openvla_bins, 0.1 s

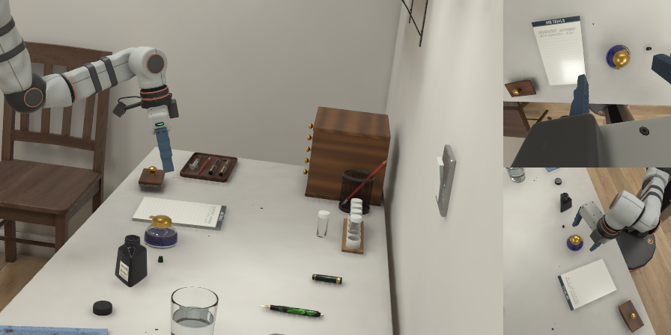R -192 -34 1799, 15 93 33, 13 31 -94, 96. Camera 718, 9 -95 -30

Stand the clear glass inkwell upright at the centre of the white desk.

130 133 125 127 142 126 255
